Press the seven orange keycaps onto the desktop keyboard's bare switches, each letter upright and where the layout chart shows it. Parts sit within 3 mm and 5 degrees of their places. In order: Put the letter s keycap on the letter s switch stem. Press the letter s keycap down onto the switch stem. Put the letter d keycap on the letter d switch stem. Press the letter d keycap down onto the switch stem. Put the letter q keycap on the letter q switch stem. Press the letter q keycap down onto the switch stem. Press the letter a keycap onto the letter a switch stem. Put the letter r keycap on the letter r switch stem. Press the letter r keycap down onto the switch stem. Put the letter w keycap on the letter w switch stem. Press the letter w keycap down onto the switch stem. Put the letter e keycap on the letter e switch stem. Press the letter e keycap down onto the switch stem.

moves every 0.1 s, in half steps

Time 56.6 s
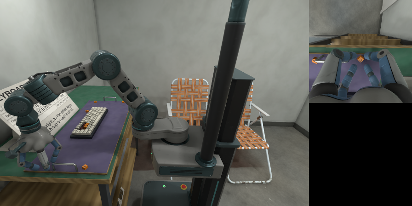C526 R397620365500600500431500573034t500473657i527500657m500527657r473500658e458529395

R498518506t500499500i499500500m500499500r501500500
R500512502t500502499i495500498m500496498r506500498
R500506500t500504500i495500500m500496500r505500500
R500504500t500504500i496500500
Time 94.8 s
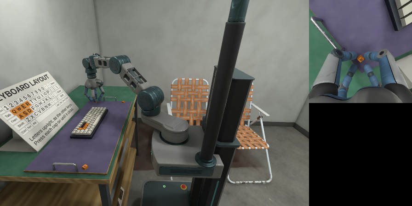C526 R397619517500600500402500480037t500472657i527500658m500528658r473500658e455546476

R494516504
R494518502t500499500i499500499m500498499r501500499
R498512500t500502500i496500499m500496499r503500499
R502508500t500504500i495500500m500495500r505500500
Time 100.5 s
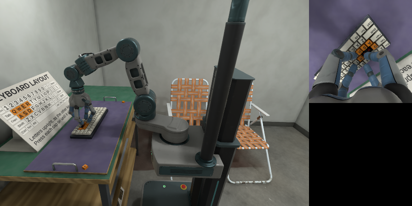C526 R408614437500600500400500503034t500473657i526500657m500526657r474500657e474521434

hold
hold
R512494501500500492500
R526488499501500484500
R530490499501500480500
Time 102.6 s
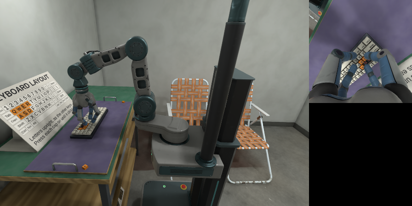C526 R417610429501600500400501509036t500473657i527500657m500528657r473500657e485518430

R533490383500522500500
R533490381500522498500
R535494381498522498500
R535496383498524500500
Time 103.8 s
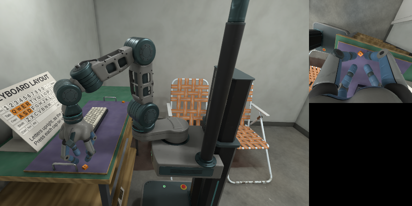C526 R435610365500600500413500550036t500473657i527500657m500527658r473500657e488518406

R500500500500500500500
hold
hold
R500518502t500504500i496500500m500496500r504500500
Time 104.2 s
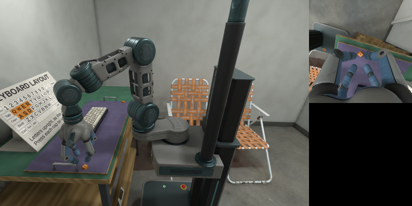C526 R435610365500600500413500550036t500473657i527500657m500527658r473500657e488518406

R500536504t500502499i497500499m500496499r502500499
R498544504t500503500i496500500m500496500r503500500
R498540502t500502499i497500499m500497499r502500499
R500532502t500501501i499500501m500499501r502500501
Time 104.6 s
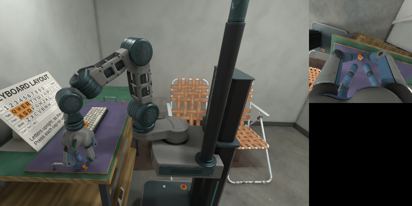C526 R435618366500600501413500550028t500476657i523500657m500523657r476500657e485519404

R500524500t500501500i498500499m500497499r502500500
R500516500t500500501i500500501m500500501r500500501
R500512500t500502499i497500499m500497499r502500499
R502508500t500504500i497500500m500496500r504500500
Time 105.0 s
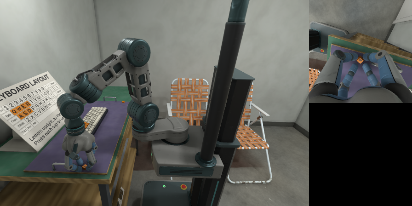C526 R434622366500600500413500550026t500477657i522500657m500522657r477500657e484519402

R500504500t500505500i496500500m500495500
R500502500i497500501r503500501
Rt500504500i496500500m500496500r504500500
Rt500505500i496500500m500495500r504500500
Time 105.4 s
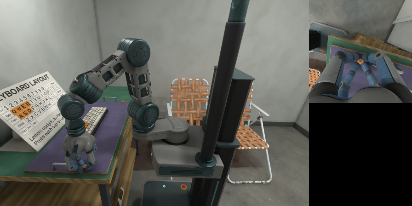C526 R435623366500600500413500550016t500482657i518500657m500517657r482500657e483519402

R500500502500502500500t500505500i495500500m500495500r505500500
Rt500505500i496500500m500498500r504500500
Rt500502499i499500500r501500500
Rt500503498i497500498m500495498r503500498
hold
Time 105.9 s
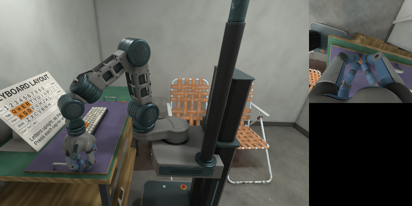C526 R435623366500600500414500550012t500484658i515500658m500515658r485500658e484519402

Rm500496498
R500502500
hold
R500498500
R500492500
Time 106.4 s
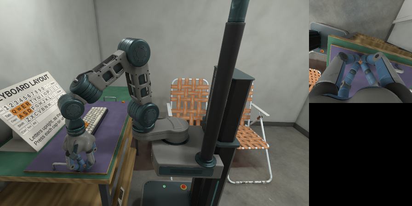C526 R435622366500600500414500550011t500485658i515500657m500515658r485500657e484519402

R500484500
R500480500
R500486500
hold
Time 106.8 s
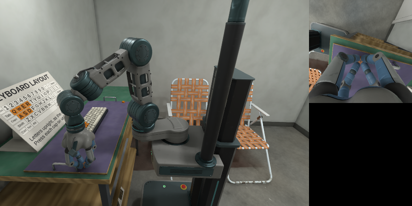C526 R435619366500600500414500550011t500485658i515500657m500515658r485500657e485519403

hold
R500480502500506500500
R498458506500516500500
R491436518500526500500
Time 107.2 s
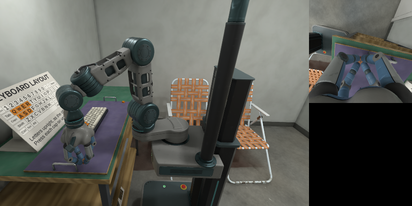C526 R434615366500600500416500555011t500485658i515500657m500515658r485500657e487518405

R483424535500534500500
R471426563500540500500
R462442586500544498500
R456466600500546498500e495500534
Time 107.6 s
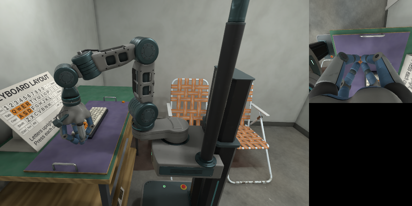C526 R428600381500600500438500578011t500485658i515500657m500515658r485500657e492518411

R452486606502546500500
R451502610502546500500
R451514608500546500500
R454524606500546500500
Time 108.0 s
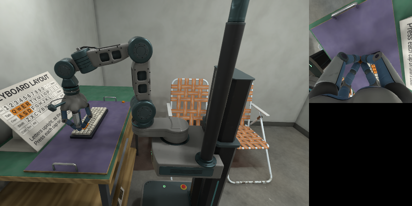C526 R418601404500600499468501595011t500485658i515500657m500515658r485500657e488518417

R454530604502544500500
R458534594502540500500
R465534583502536502500
R473532563502530502500
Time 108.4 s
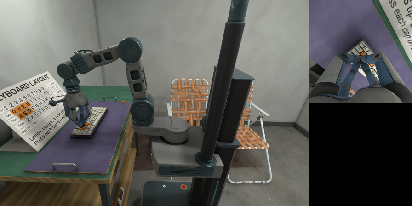C526 R410607421501600500493500600011t500485658i515500657m500515658r485500657e479519421

R482526541500520502500
R489516520500510502500
hold
hold
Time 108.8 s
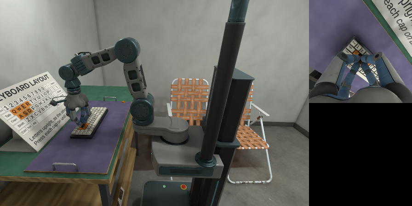C526 R408611427500600500503500600011t500485658i515500657m500515658r485500657e475520423

hold
R500510498
R500518496
R500518498
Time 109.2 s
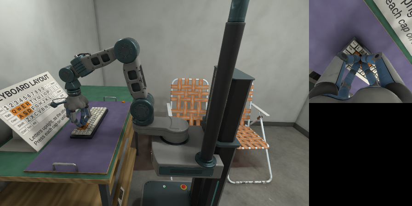C526 R408613427500600500503500600011t500485658i515500657m500515658r485500657e475520423

R502514500
hold
R500502500t500502499i498500499r502500499
R500502500t500501500i499500500m500499500r501500500
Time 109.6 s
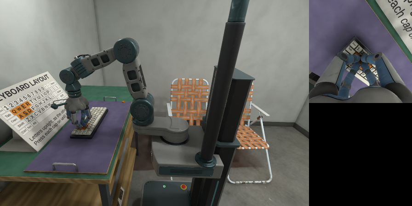C526 R408614427500600500503500600011t500485658i515500657m500515658r485500657e474520423

Rt500499500i501500500m500501500r499500500
Rt500497500i503500500m500503500r497500500
R500498500t500495500i505500500m500505500r495500500
R500496500t500489500i511500500m500512500r489500500
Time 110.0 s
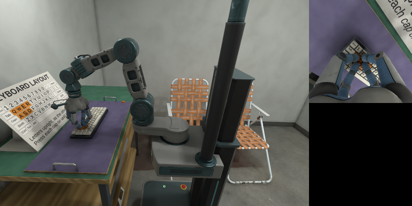C526 R408614427500600500503500600019t500480658i519500657m500519658r481500657e474520423

R500494500
Rm500507499
R500498500
hold
hold
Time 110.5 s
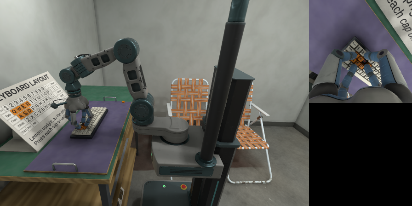C526 R408614427500600500503500600036t500472658i527500657m500527657r473500657e474520423

R499494488492500500500
R499490478484500499500
R499490474480500501500
R499496474480500501500
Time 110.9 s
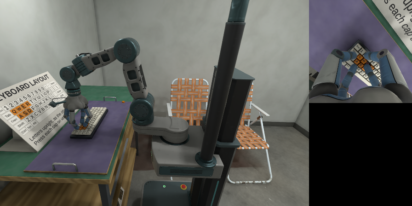C526 R408612423500600491503509600036t500472658i527500657m500527657r473500657e475520424

R501504484
R500512496
R500514500498500500500
R500512500
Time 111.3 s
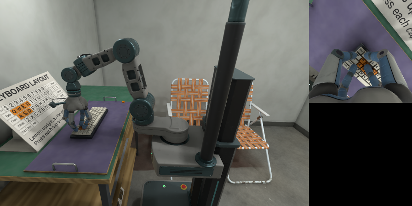C526 R408614420499599486503514599036t500472658i527500657m500527657r473500657e473520425

R500508500
Rm500501501
hold
Rm500502502
R500502498500500500500
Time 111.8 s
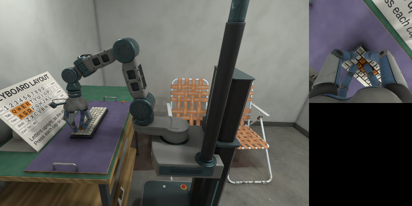C526 R408614421499599486503514599035t500472658i527500657m500526656r473500657e473520425

R500490496508500498500m500503502
R502478500516500499500
R509476520518500501500m500501500
R520484547518500501500
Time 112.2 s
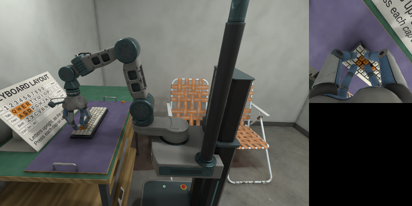C526 R408611422500600495503505600037t500472658i527500657m500528658r473500657e476520423

R531492577512500499500m500499499
R538496598
R542498608
R541498610
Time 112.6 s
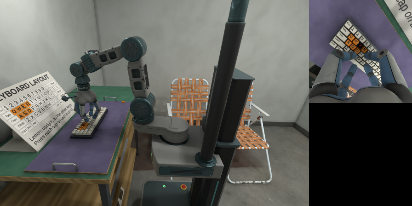C526 R416610441500600500503500600036t500472658i527500657m500527657r473500657e482519428

R542500608
R544502608e522498547
R544504608
R544504608
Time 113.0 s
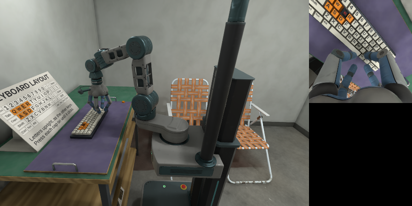C526 R425610464500600500503500600036t500472658i527500657m500527657r473500657e487518438

R542504606
R542504608
R541508610
R544510608
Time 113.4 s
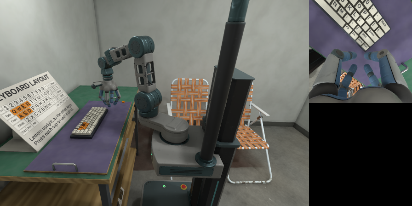C526 R433611484500600500503500600036t500472658i527500657m500527657r473500657e488519448

R544512606
R542512604
R538516598
R532520585
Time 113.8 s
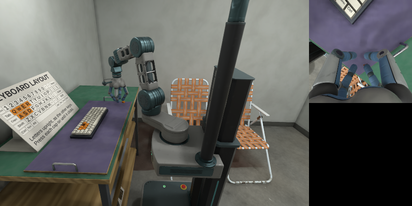C526 R443614509500600500503500600036t500472658i527500657m500527657r473500657e488521460

R523524563
R514524541
R507516518
hold
